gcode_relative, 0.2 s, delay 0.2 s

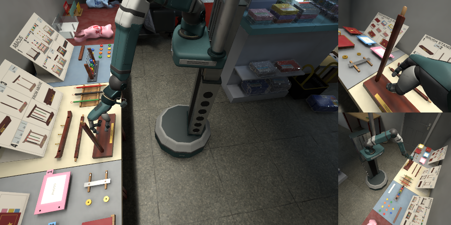R 453 514 918, -5 35 -93, 86 48 14, 12, tips 15 27 124, 15 66 125, 7 43 75. Base. Camera 151 881 1576, 0 -60 -80, -100 -5 4

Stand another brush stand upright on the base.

G91 G1 X8.0 Y2.9 Z-9.3 A2.5 B4.3 C-4.9 S12.6
